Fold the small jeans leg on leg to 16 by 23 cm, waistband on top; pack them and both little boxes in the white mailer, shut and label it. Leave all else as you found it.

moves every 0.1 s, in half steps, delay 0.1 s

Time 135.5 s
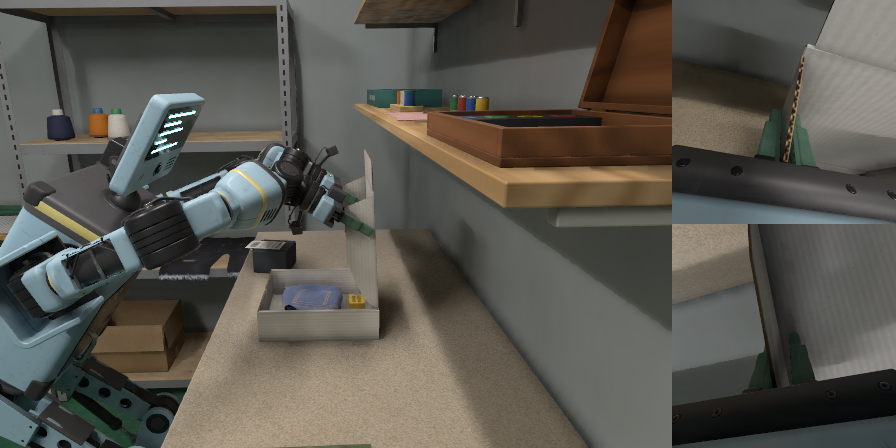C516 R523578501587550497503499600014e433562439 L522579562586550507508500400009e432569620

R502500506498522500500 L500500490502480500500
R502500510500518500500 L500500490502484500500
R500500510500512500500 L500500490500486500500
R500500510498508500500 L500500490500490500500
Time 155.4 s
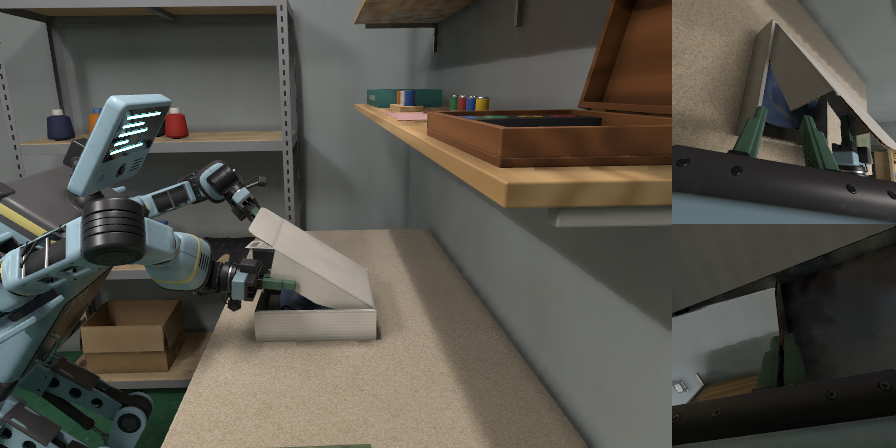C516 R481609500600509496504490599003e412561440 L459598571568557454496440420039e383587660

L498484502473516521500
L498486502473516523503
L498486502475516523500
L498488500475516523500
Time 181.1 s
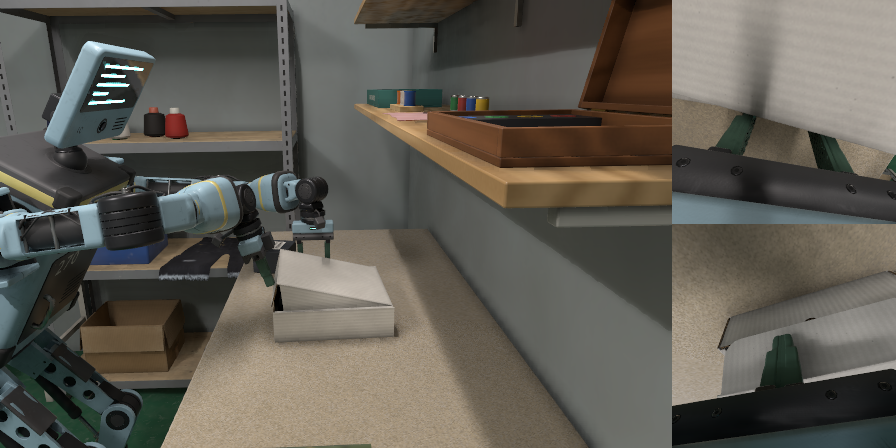C516 R465617519533595501498500600000e417558448 L488625566501600492400500495060e416579598

hold
hold
R506502500
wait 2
R502500500
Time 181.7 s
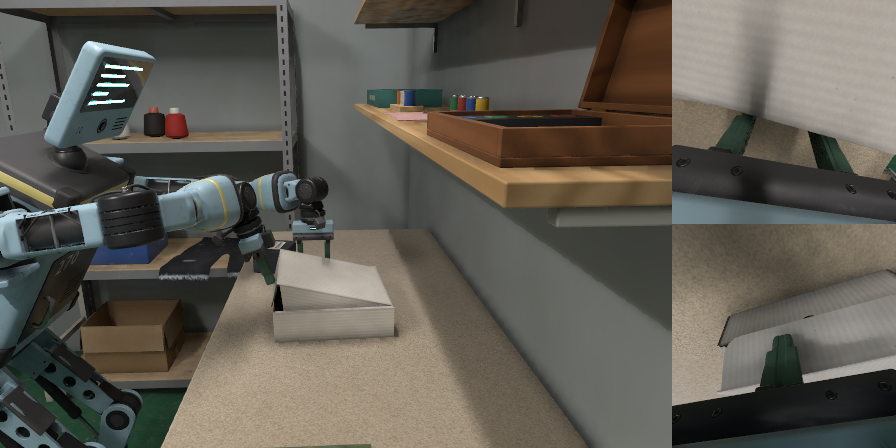C516 R465616519533595501498500600000e417558449 L488625566501600492400500495060e416579597

R496496500
R492490500500500498500
R488486500500500496500
R484482499496492496500
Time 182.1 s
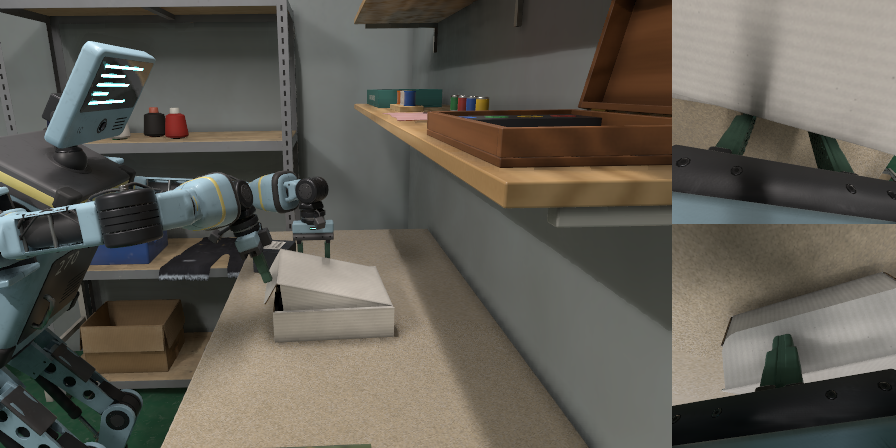C516 R463614519533594501497500600000e417557448 L488625566501600492400500495060e416579597

R480482497492482498500
R478484497488478500500
R482484499488476498514
R490488504488476498507
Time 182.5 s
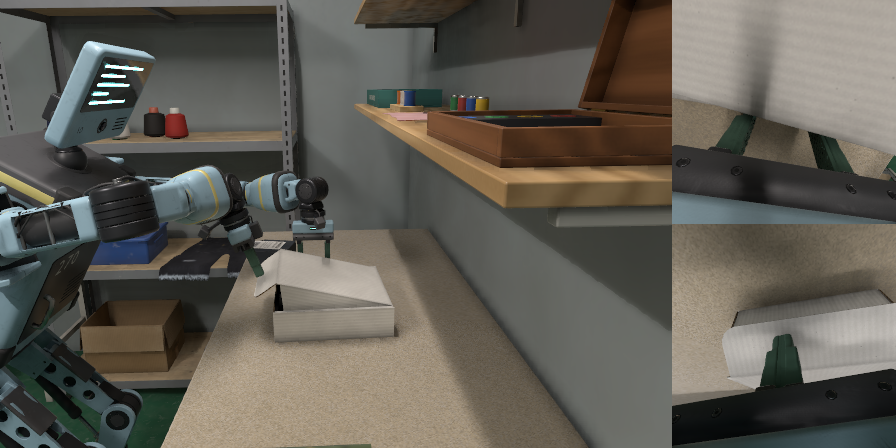C516 R458610518536593499484507599000e416554446 L488625566501600492400500495060e416579597

R496492504488476498511
R500492504488474498500
R502492504488474496510
R502492506486472496500
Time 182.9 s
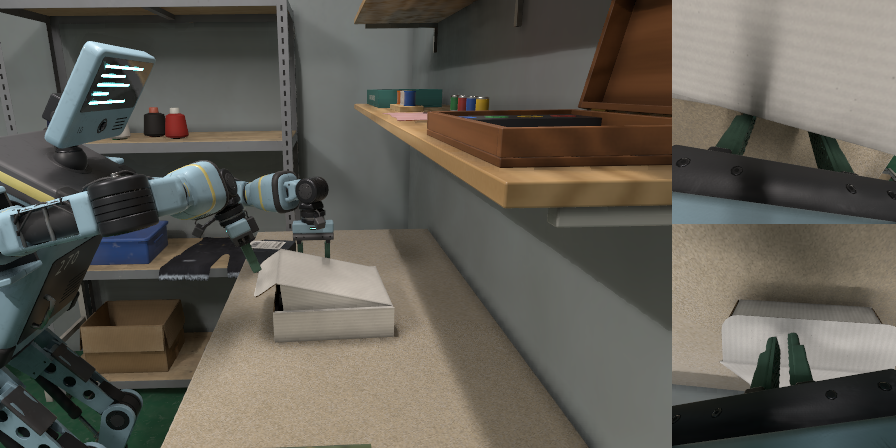C516 R457608519538592498466517593017e415551447 L488625566501600492400500495060e416579597

R504492506486470496508
R504492506486470494500e496484504
R504492508486470494508e496482508
R504492508484468495500
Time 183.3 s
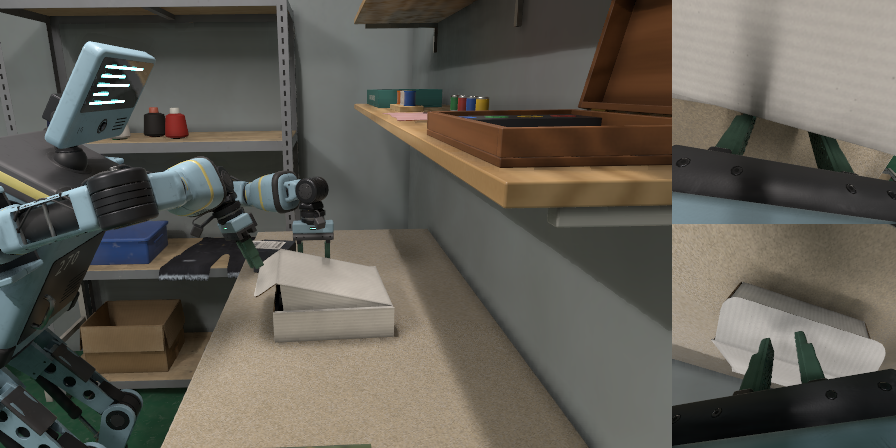C516 R457606521543590497447528580033e415549448 L488625566501600492400500495060e416579597

R504494506484468495508
R506494506486468494500
R506494508486468494507
R508494508484468495500
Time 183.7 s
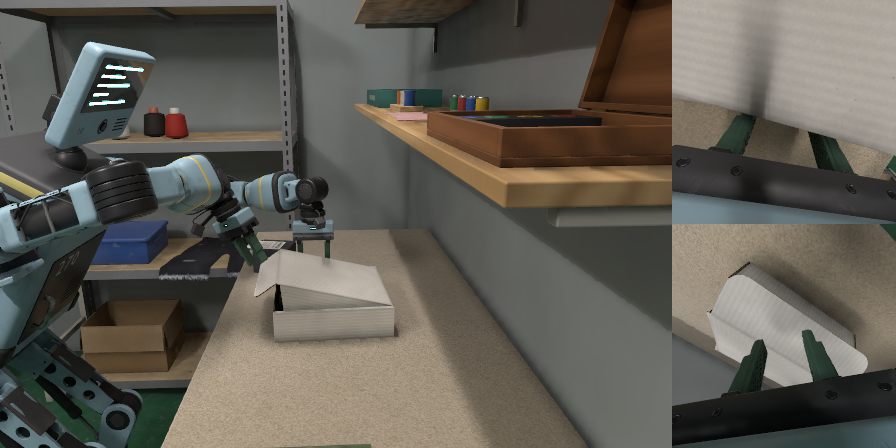C516 R457604522548588497431539561048e414547449 L488625566501600492400500495060e416579597

R508496508484468495508
R510496506486470496500
R510496506486470494506
R512498508486472494500
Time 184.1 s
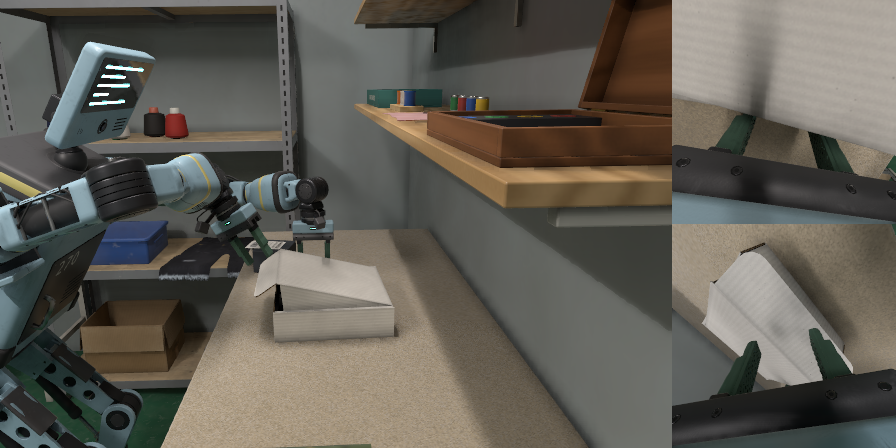C516 R458602524552586499421548538063e414545450 L488625566501600492400500495060e416579597

R510498508488472496506
R512498506488474496500
R512498506488476496506
R512500508490476498500e498492502
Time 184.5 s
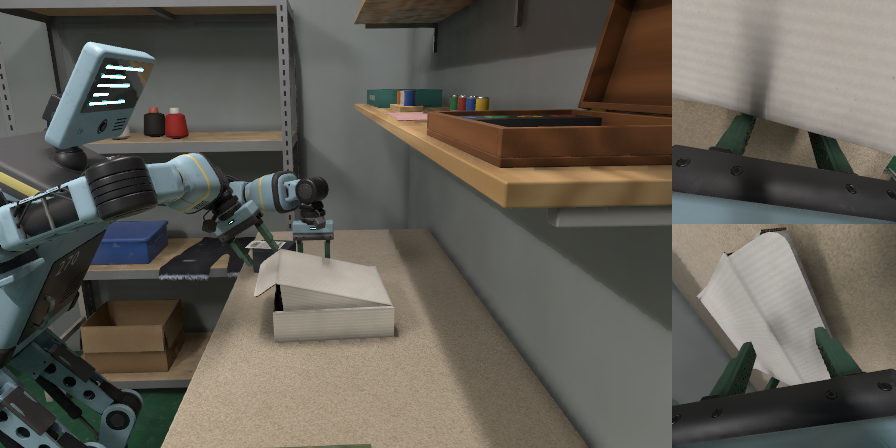C516 R460602525555583501417554516075e414545450 L488625566501600492400500495060e416579597

R514500506490476498505
R514502506490478496500
R512504506490480496500
R508502504494488498500
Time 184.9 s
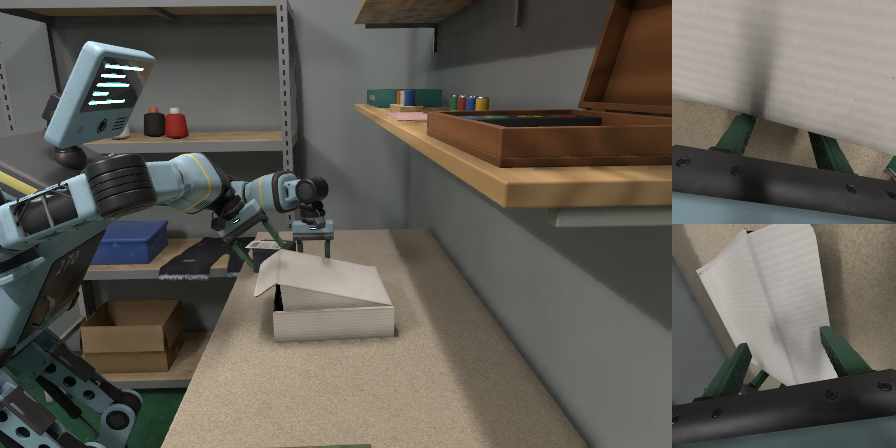C516 R463601527557582504418557496080e413544451 L488625566501600492400500495060e416579597

hold
hold
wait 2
R504502500
R506504500
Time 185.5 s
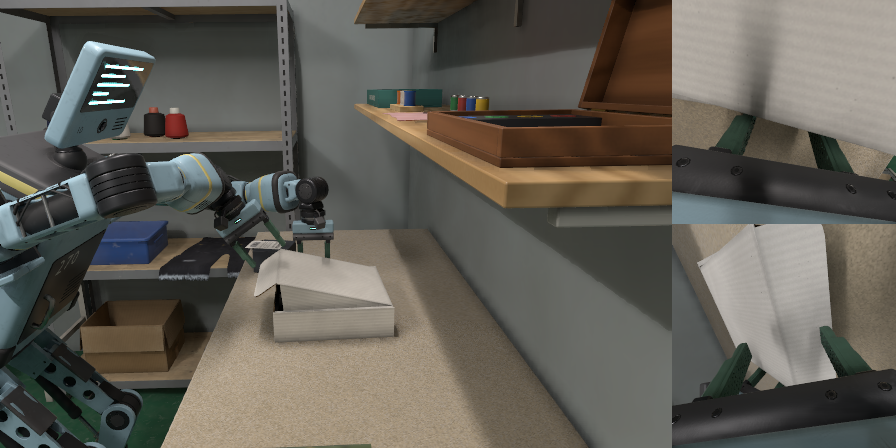C516 R463601527557582505419558493080e413544451 L488625566501600492400500495060e416579597

hold
hold
hold
R508510500
R512520500
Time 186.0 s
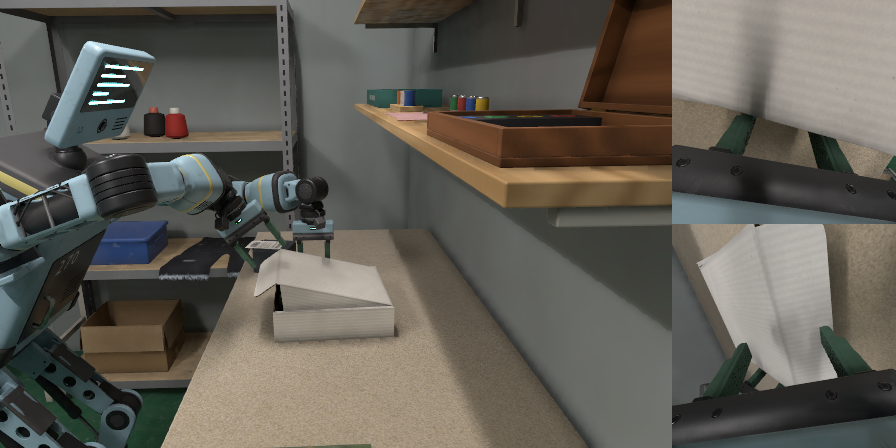C516 R464602527557582505419558493080e414544451 L488625566501600492400500495060e416579597

R516528501
R516530503
R516530503
R516528501
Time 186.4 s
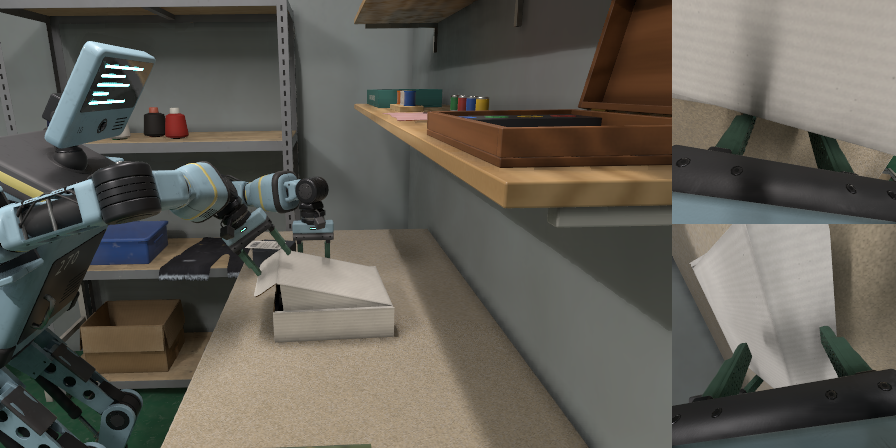C516 R466607527557582505418557493080e415547452 L488625566501600492400500495060e416579597

R516522499
R514518498
R514514500
R516512501
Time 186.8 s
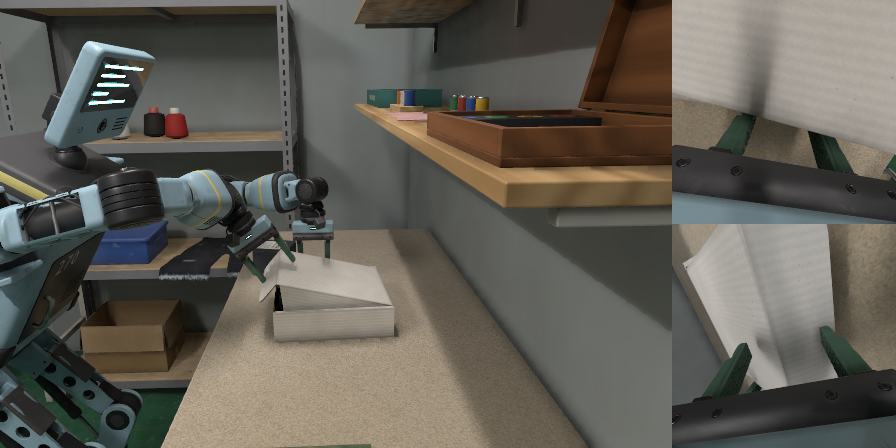C516 R469611527557582505418557493080e416550453 L488625566501600492400500495060e416579597

R518512501
R518510501
R518506501
R518502501
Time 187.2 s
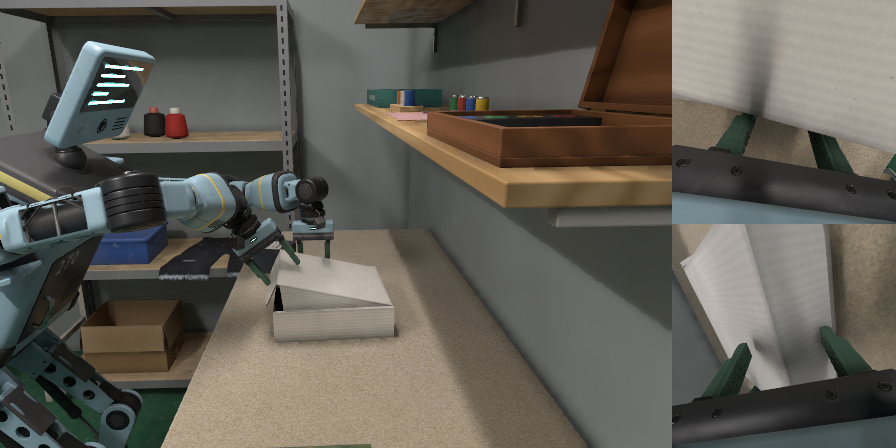C516 R472613527557582505418557493080e416552454 L488625566501600492400500495060e416579597

R516496501
R514492498
R512492498
R512494498
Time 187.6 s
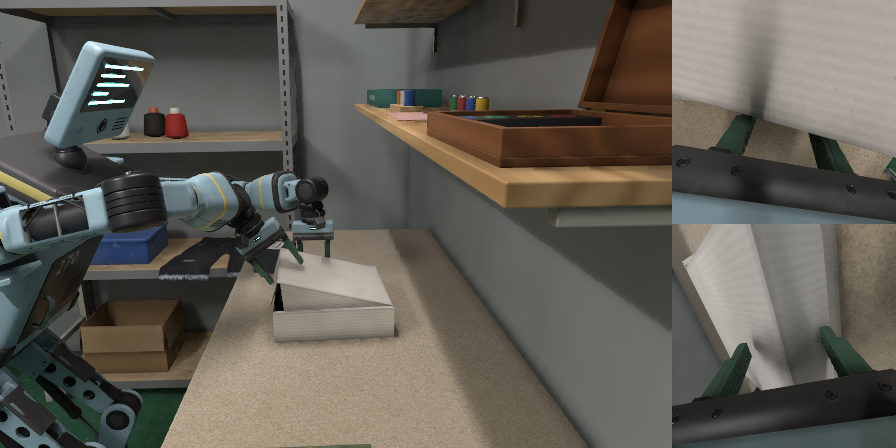C516 R474612528557582505418557493081e417552454 L488625566501600492400500495060e416579597

R512494498
R510494498
hold
hold
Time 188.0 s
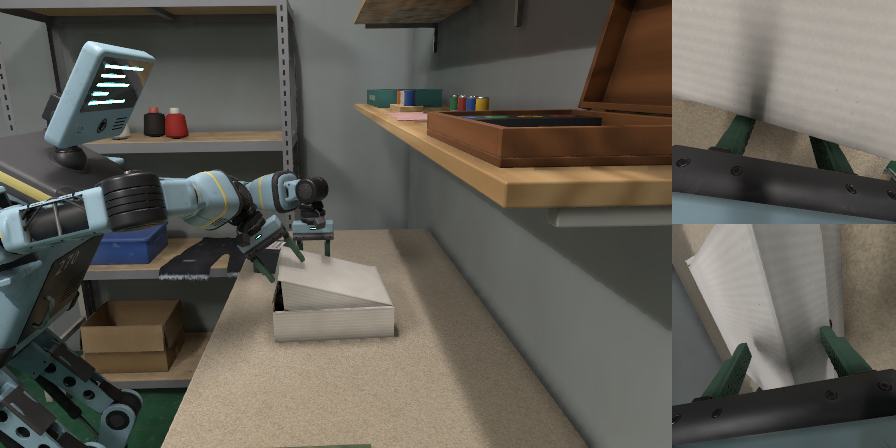C516 R474611528557582505418557493081e417552455 L488625566501600492400500495060e416579597

hold
R510500498
R512502498
R514502498
R516502499
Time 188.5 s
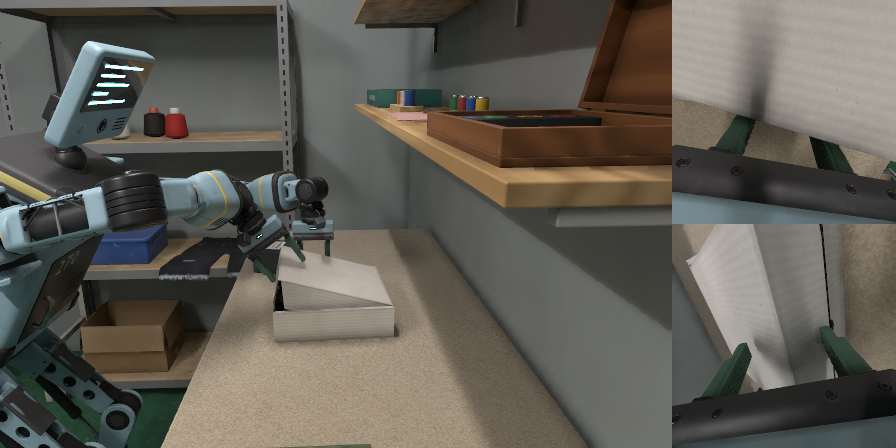C516 R475611528557582505418557493080e417552455 L488625566501600492400500495060e416579597

R516502499
R516502501
R514502500
R512502500
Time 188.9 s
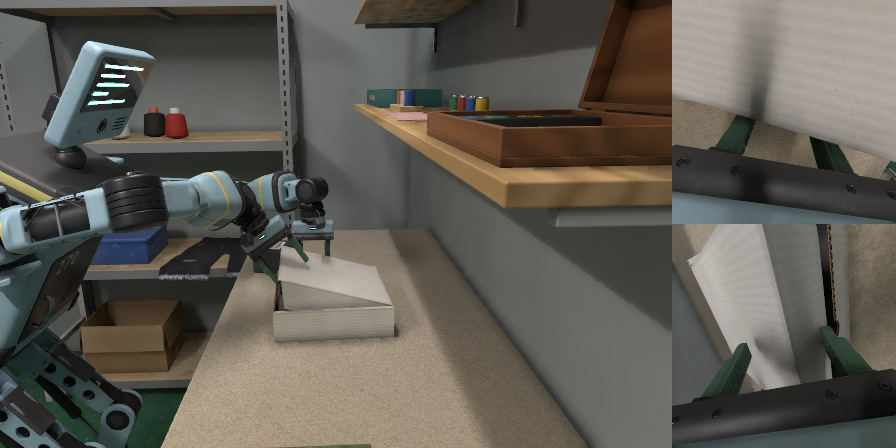C516 R477611528556582505418557493081e417553455 L488625566501600492400500495060e416579597

hold
hold
hold
R506504498500500498497
R504508498500500498493
